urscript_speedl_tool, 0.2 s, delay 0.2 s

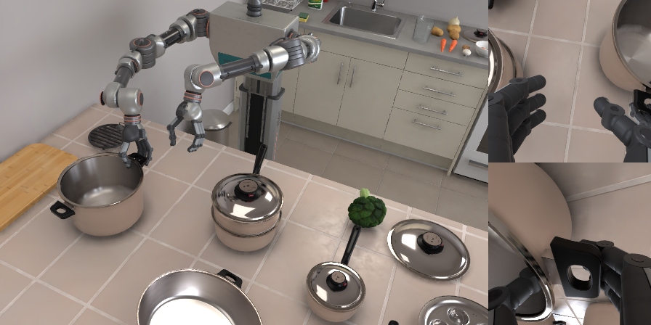R -347 1041 1260, 4 93 -37, 61 27 75, 35, tips 0 -31 143, 23 18 144, 0 22 145, -23 30 146. L -163 912 1210, -18 87 -47, -94 0 35, 56, tips 0 38 145, 23 -35 146, 0 -35 146, -23 -35 146. Base. Camera 1182, 3 63 78, 100 -5 0

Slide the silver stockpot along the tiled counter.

speedl(in_tool([-0.003, 0.120, -0.034, 0.00, 0.00, 0.00]), a=5) # right
rq_move(214) # right
set_thumb([0.000, 0.000, 0.000]) # right
set_index([0.000, 0.000, 0.000]) # right
set_middle([0.000, 0.000, 0.000]) # right
set_ring([0.000, 0.000, 0.000]) # right
speedl(in_tool([0.000, 0.000, 0.000, 0.00, 0.00, 0.00]), a=5) # left
rq_move(142) # left
set_thumb([0.000, 0.000, 0.000]) # left
set_index([0.000, 0.000, 0.000]) # left
set_middle([0.000, 0.000, 0.000]) # left
set_ring([0.000, 0.000, 0.000]) # left
set_base([0.000, 0.000, 0.00])
